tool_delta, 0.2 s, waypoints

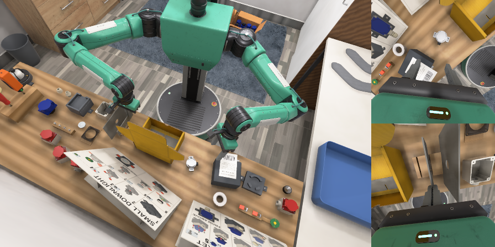R -237 861 508, -7 100 -1, -91 -6 41, 2. L 169 804 304, -22 95 -20, -20 16 97, 65. Base. Camera 964, 4 88 47, 100 -5 0

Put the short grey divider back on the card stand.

R505501519500501500498 L540532506494495516500 B500500500
